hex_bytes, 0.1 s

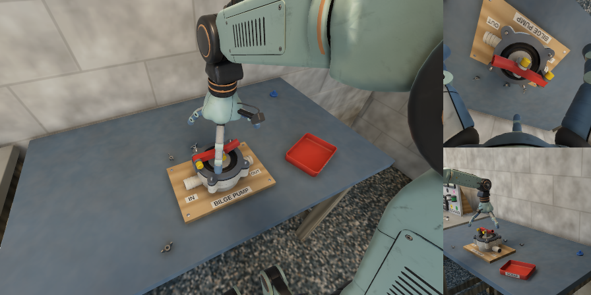R 1 371 373, -1 100 1, -90 0 -43, 142, tips 0 -106 130, 91 53 132, -92 53 131. Base. Camera 546, 0 73 68, 100 0 0

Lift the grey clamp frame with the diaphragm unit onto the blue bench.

8028008B48008008000008008238177E87F281A8197F181B800800800
